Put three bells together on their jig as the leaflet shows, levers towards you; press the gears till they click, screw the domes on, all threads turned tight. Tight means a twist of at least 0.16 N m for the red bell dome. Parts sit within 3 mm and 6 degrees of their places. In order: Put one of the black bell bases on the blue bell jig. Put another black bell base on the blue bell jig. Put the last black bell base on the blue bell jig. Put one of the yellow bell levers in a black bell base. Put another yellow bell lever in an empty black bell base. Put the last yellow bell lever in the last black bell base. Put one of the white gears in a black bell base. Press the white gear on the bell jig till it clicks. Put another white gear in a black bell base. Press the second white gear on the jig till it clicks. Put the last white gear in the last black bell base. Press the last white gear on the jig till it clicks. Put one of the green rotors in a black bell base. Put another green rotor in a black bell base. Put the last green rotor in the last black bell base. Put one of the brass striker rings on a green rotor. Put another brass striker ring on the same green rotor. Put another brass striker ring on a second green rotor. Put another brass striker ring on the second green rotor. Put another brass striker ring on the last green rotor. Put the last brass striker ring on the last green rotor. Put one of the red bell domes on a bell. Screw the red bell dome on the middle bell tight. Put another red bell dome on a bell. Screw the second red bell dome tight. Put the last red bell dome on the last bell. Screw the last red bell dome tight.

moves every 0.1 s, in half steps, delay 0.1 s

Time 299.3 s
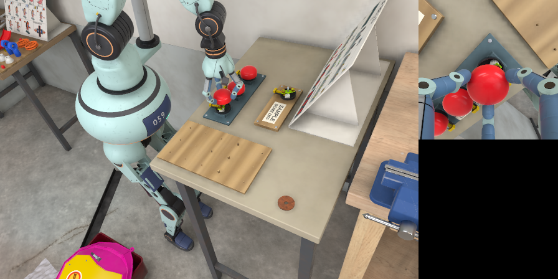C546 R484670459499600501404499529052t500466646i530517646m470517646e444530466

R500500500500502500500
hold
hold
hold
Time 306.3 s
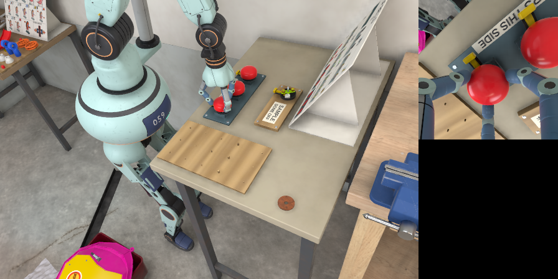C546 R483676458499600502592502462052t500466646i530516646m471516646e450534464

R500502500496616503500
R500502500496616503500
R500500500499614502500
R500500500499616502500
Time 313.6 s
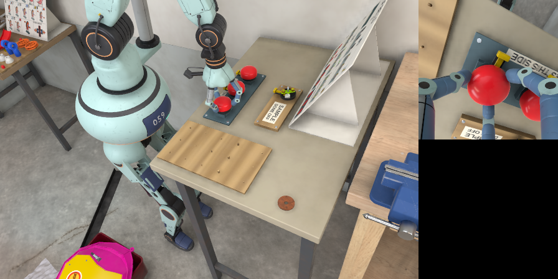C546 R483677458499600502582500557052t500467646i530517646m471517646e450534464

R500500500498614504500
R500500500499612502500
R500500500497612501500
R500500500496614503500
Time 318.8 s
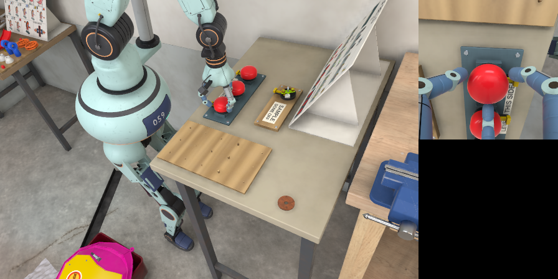C546 R483676458498600502432498573063t500460647i534520647m466520646e450534464

R500500500501436498500
R500500500501466498500
hold
hold
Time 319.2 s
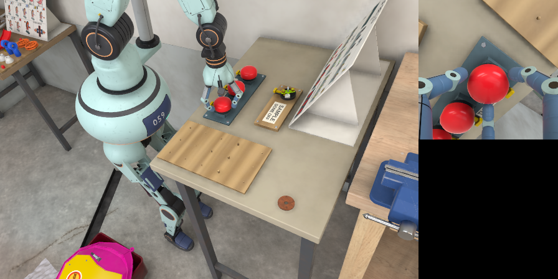C546 R483676458499600502409499541063t500460647i534520647m466520646e450533464

Rt500505500i496498500m504498500
R500500500500502500500
R500500500500506500500t500505500i496498500m504498500
R500500500500516500500t500505500i496497500m504498500
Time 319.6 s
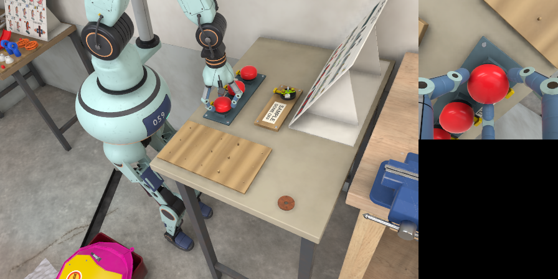C546 R483676458499600502409499542056t500464647i531518647m468518646e450533464

R500500500499552502500t500502500i498499500m502499500
R500500500499592502500t500506498i492496498m507495498
R500500500499610502500t500510497i487493496m512492496
R500500500499614502500t500511496i485492495m514491495
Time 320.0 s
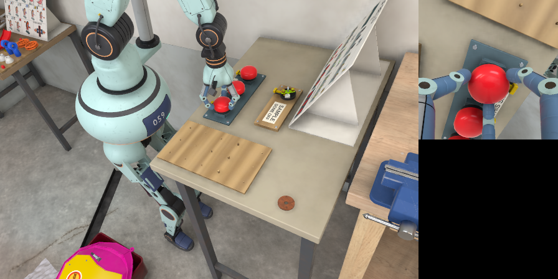C546 R483676458499600502440498580053t500466647i531517647m470518647e450533464

R500500500498614504500
R500500500498612504500m513491496
R500500500496614503500
R500500500496616503500m512491496
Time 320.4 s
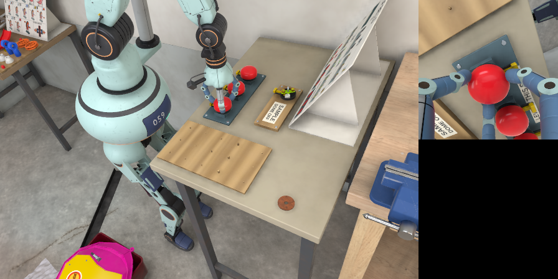C546 R483676458499600502532499595052t500467646i530517647m471518646e450534464

R500500500499614502500
R500500500499614502500
R500500500496612503500
R500500500496614503500
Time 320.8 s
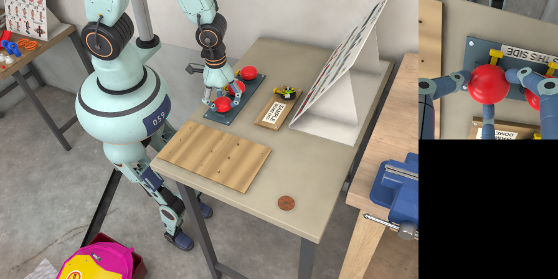C546 R483676458499600502593501537052t500466646i530517646m470518646e450533464

R500500500499614502500
R500502500499612502500
R500502500499614502500
R500500500499614502500
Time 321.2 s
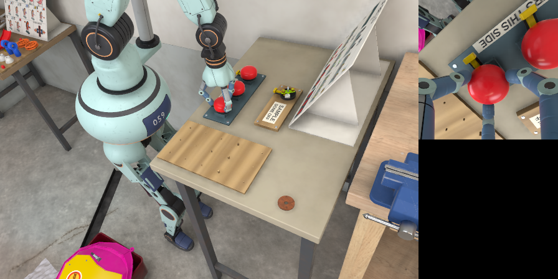C546 R483676458499600502589502453052t500466646i530517646m470517646e450534464

R500500500498612504500
R500500500496612503500
R500502500497612501500i486494495
R500502500499612502500
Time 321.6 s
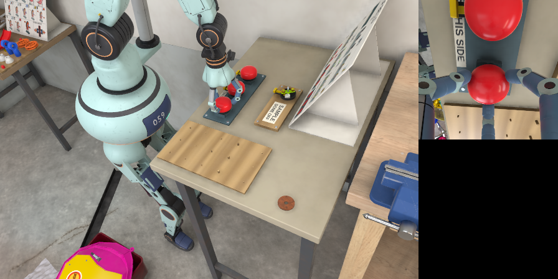C546 R483676458499600501523502403052t500466646i529517646m470517646e450534464

R500500500499614502500
R500500500497614501500
R500500500497612501500
R500500500499614502500
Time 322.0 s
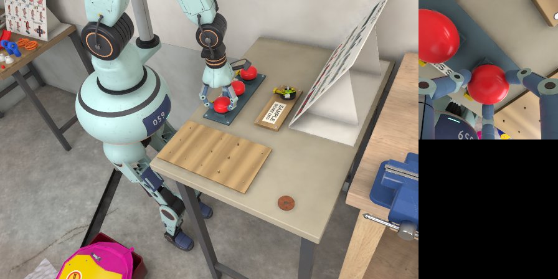C546 R483676458499600501450501413052t500466646i529517646m470517646e450534464

R500500500499614502500
R500500500498610504500
R500500500499588502500
R502500501497562501500
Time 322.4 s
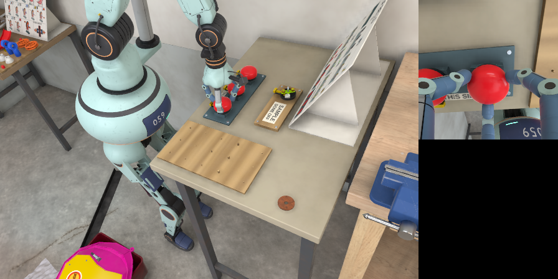C546 R483677458499600502402499479052t500466646i529517646m470517646e450534464

R500500500497534501500
R500500500500512500500
hold
hold
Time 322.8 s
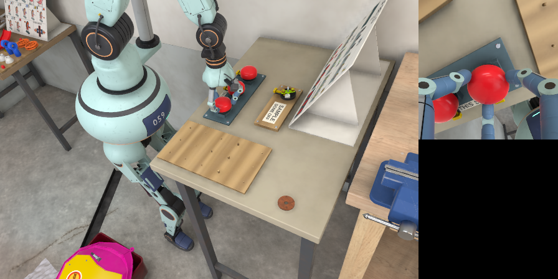C546 R483677458499600502400499500052t500466646i529517646m470517646e450534464

R500500500500498500500t500508498i491494497m511494497
Rt500503499i497498499m504498499
R500500500500494500500t500499500i501501500m499500500
R500500500500484500500t500497500i502502500m497501500
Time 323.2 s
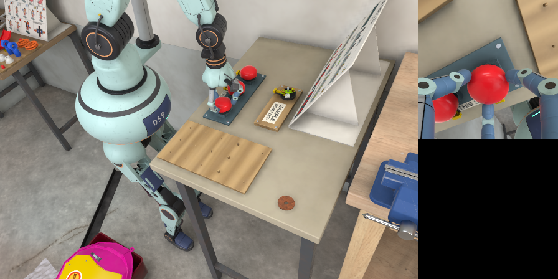C546 R483677458499600502400499499054t500465646i530518646m469517647e450534464

R500500500501448498500t500496500i503502500m497502500
R500500500501408498500
R500500500501390498500i502501500
R500500500503388499500t500499500i502500500m499501500
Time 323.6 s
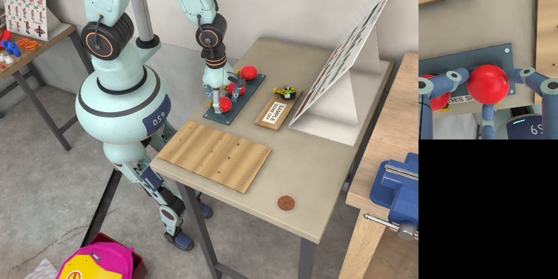C546 R483677458499600501418500443061t500461646i533520646m466519647e450534464

R500500500503386499500
R500500500504386497500t500499500
R500500500504388497500
R500500500501386498500
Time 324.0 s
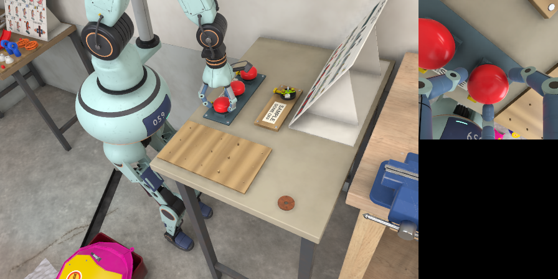C546 R483677458499600502490502400063t500460646i534519646m466520647e450534464

R500500500501386498500
R500500500503388499500
R501500498503388499500
R500500500504386497500
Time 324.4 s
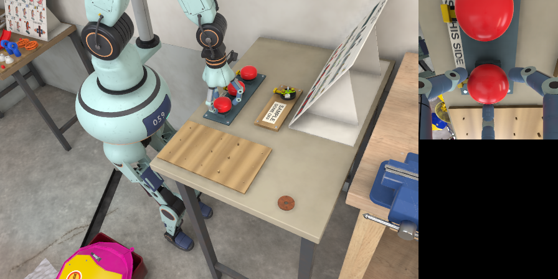C546 R483677458499600502569502428063t500460646i534519646m466520647e450534464

R500500500504386497500
R500500500501386498500
R500500500501388498500
R500500500503386499500
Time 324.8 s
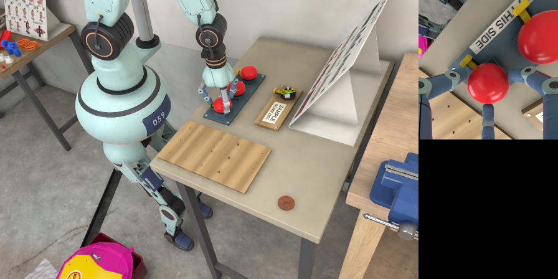C546 R483677458499600502600501506063t500460646i534519646m466520647e450534464

R500500500503386499500
R500500500502388496500
R500500500502386496500
R500500500501388498500
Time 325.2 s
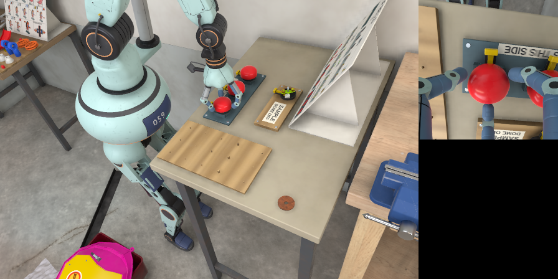C546 R483677458499600502561499580063t500460646i534519646m466520647e450534464

R500500500501386498500
R500498500503386499500
R500498500503388499500
R500500500501388498500
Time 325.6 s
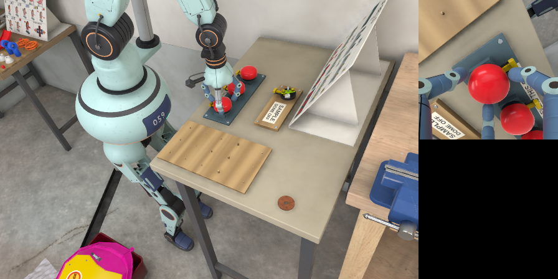C546 R483676458499600502479498598063t500460646i534519646m466520647e450534464

R500500500502386496500
R500500500502392496500
R500500500501412498500
R500500500500436500500
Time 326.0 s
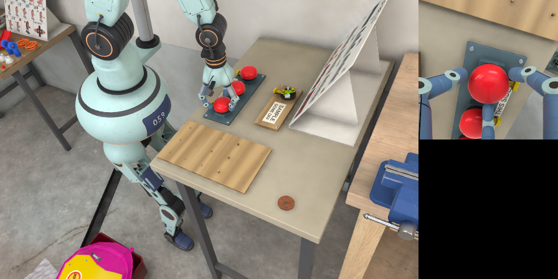C546 R483676458499600502416498554063t500460646i534519646m466520647e450533464

R500500500500466500500
hold
hold
Rt500504500i496498500m504498500
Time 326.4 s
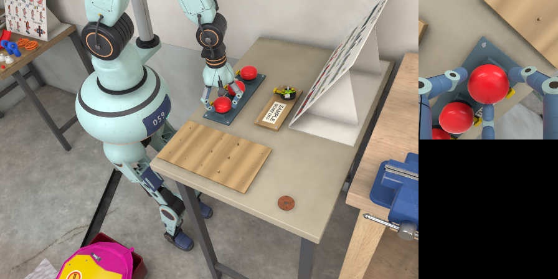C546 R483676458499600501409498541063t500460646i534519646m466520647e450534464

R502500501500502500500
R502500501500506500500t500504500m504498500
R500500500500516500500t500504500i497498500m504497500
R500500500500552500500t500504500i501501500m501500500
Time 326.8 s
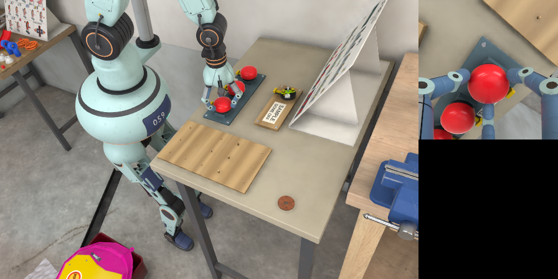C546 R483676458499600502411498546055t500465646i531518646m469518647e450534464

R500500500499592502500t500499500i500501500
R500500500498610504500t500503499i494497499m506496498
R500500500498612504500t500507498i487493497m511492496
R500502500497612501500t500512497i485492496m515490495
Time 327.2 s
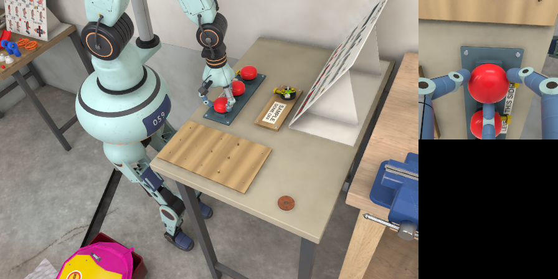C546 R483676458499600502478498598053t500466646i530517646m471517646e450534464

R501502498497614501500m513491496
R501500498499614502500
R500500500499612502500
R500502500496614503500
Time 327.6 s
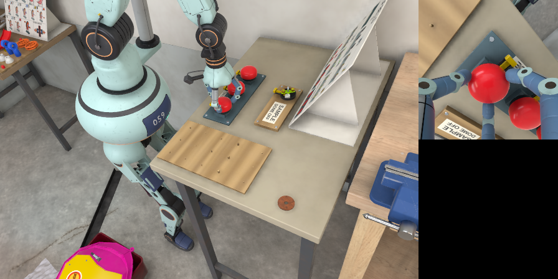C546 R483676458499600502560499580052t500466646i530517646m471517646e450533464

R500502500496612503500
R500502500499614502500
R500502500499612502500
R502502501498614504500
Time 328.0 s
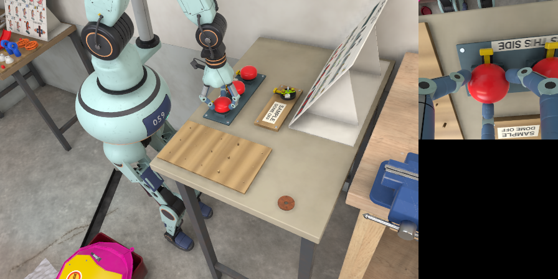C546 R483676458499600502600501506052t500466646i530517646m471517646e450534464

R502502501496614503500
R501502498497614501500
R500502500499614502500
R500502500499614502500
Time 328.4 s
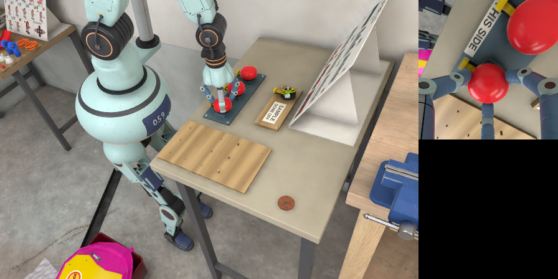C546 R483676458499600502577502436052t500466646i530517646m470516646e450534464

R501502498496612503500
R502502501498614504500
R502502501499614502500
R501502498497614501500
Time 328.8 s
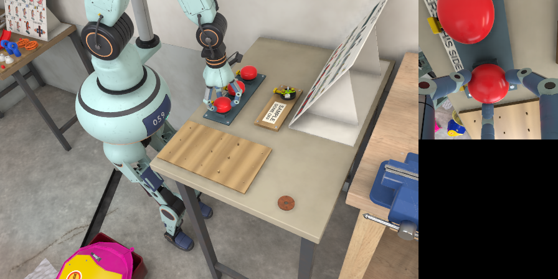C546 R483676458499600502502502400052t500466646i529517646m470516646e450534464

R500502500496614503500
R500502500499614502500i489492496
R501502498499612502500
R501502498499612502500
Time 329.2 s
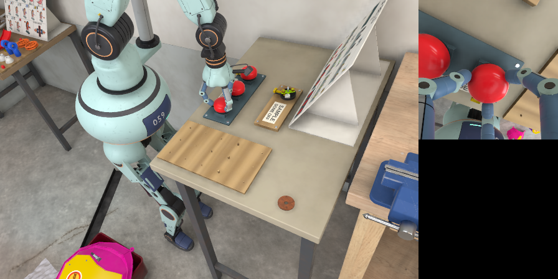C546 R483676458499600502425501434052t500466646i529517646m470516646e450533464

R502502501498608504500
R500502500498588504500
R501504498497564501500
R500502500498534499500
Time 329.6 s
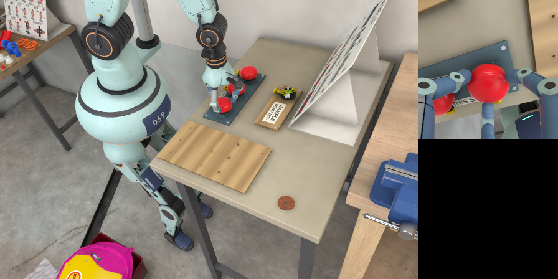C546 R483676458499600501400499497052t500466646i529517646m470517646e450534464

R500502500500512500500
hold
hold
R500500500500500500500
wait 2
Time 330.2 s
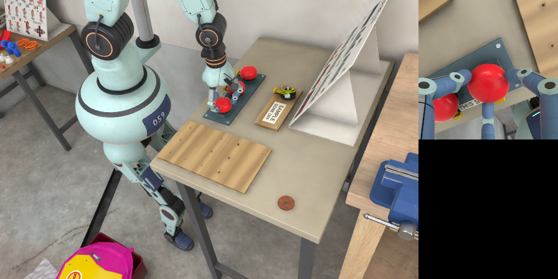C546 R483676458499600501400499500052t500466646i530517646m470516646e449533464

hold
R501502498500498500500t500509497i490493497m511493496
R503504499500496500500t500504499i496497499m505497499
R503502499500494500500t500499500i501500500m499500500
R501502498502484501500t500497500i503501500m498501500
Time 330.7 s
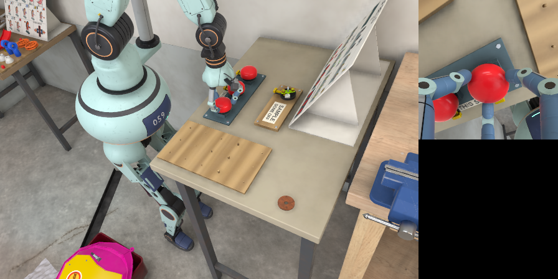C546 R483676458499600501400499497054t500466646i530518646m469517647e450534464

R501502498503446499500t500495500i504501500m497502500
R502502501501408498500i503501500m497502500
R500502500501394498500
R500502500503390499500
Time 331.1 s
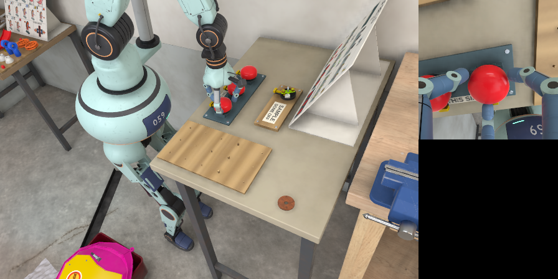C546 R484677458499600502418500443062t500461646i534519646m466519647e450534464

R500500500503388499500
R500500500504386497500t500499500i501501500
R500500500504386497500m500501500
R500500500501388498500
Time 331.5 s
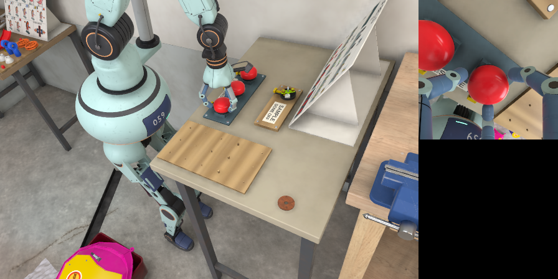C546 R484677458499600502490502401063t500460646i534519646m466519647e450534464

R500500500501390498500
R500502500504388497500
R500502500504388497500
R500500500501388498500
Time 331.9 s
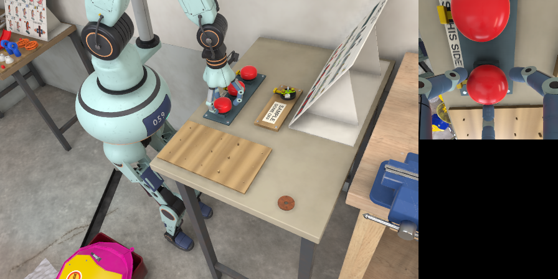C546 R484677458499600502568502427064t500460646i535520646m466520647e450534463

R500500500501388498500
R499500502503392499500
R500500500503412499500
R500500500501438498500
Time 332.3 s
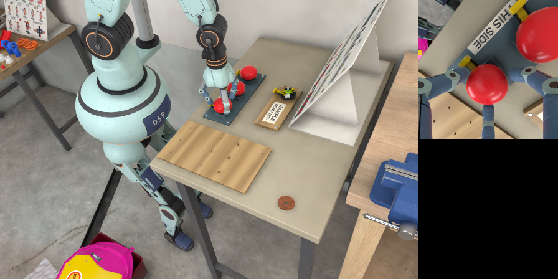C546 R484677458499600502599501488064t500460646i535520646m466520647e450534464

R500502500500466500500
hold
R500500500
hold
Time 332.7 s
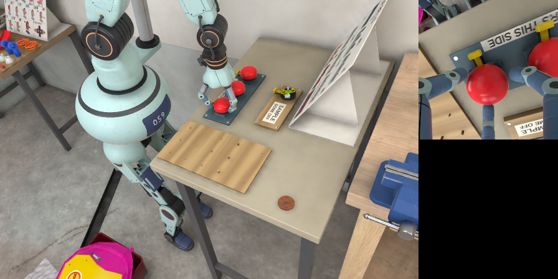C546 R484677458499600502599501510064t500460646i535520646m466520647e451534464

Rt500504500i496498500m504497500
R498500499
R498500499500502500500t500504500m504497500
R500500500500506500500t500504500i496498500m505497500
R500500500500514500500t500504500
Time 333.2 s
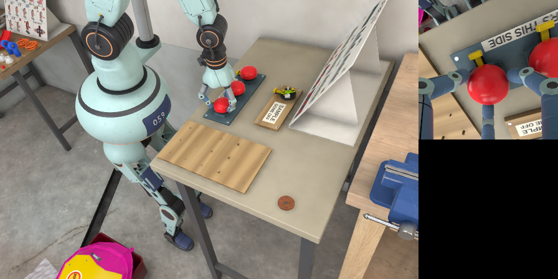C546 R483677458499600502600501508055t500464646i531518646m470517647e451534464

R500500500500550500500t500503499i496498499m505497498
R500500500497586501500t500508498i489494497m511494496
R500500500496602503500t500514496i482490494m517490493
R500500500499604502500i481490493m517489493
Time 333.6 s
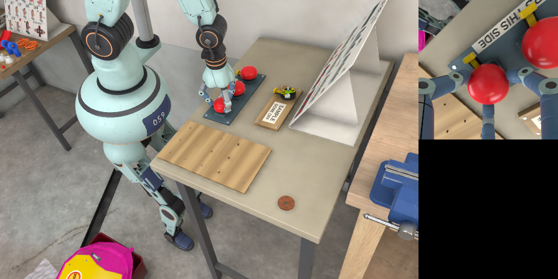C546 R483677458499600502589502455052t500465646i530517646m472517646e451534464

R500500500499606502500
R500500500497604501500t500514496
R500500500497604501500i483491494
R500500500499600502500
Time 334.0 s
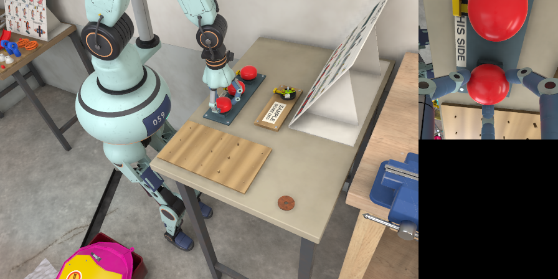C546 R483677458499600502539502408052t500465646i530517646m471516646e450534464

R500500500499582502500
R500500500497558501500
R500500500497540501500
R500500500500530500500
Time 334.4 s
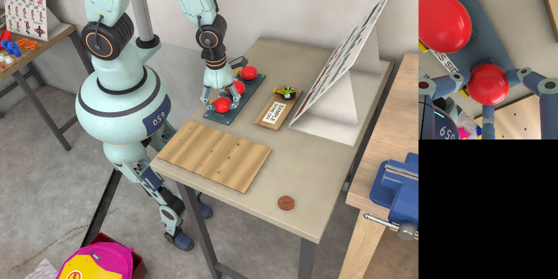C546 R483677458499600502485501401052t500465646i530516646m472517646e450534464

R501500498500516500500
hold
hold
R501500498500510500500t500514495i482493494m515488494
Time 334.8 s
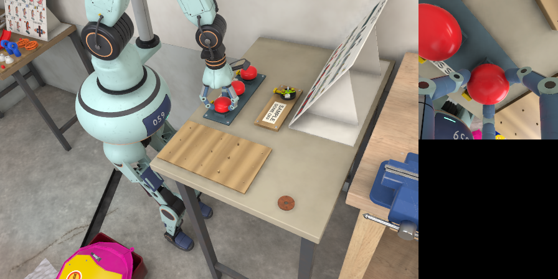C546 R483677458499600502475501403052t500465646i530516646m472517646e450534464

R501500498499520502500
R500500500499516502500
R500500500500506500500
hold
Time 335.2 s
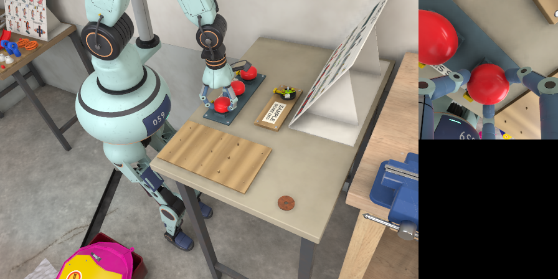C546 R483677458499600502467501406052t500465646i531516646m472517646e450534464

hold
Rt500511497i486495496m511491496
Rt500504499i495498499m504497499
Rt500499500i501500500m499500500
Rt500497500i502502500m497501500
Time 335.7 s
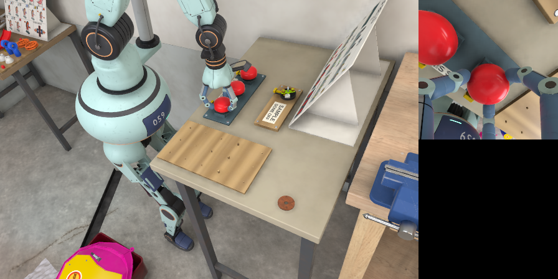C546 R483677458499600502467501406055t500464646i532516646m471518647e450534464

Rt500495500i504503500m496502500
Rt500491500i507506500m490505500
Rt500494500i505504500m492504500
Ri503503500
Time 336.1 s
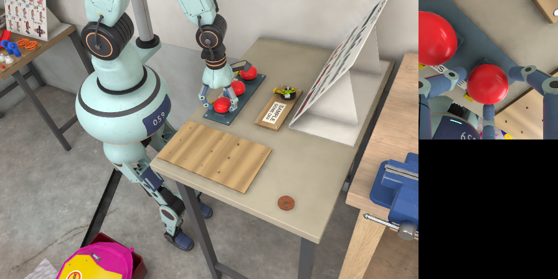C546 R483677458499600502466501406071t500456646i538521646m463522647e450534464

R500498500
R500492500
R500486500
R500480500
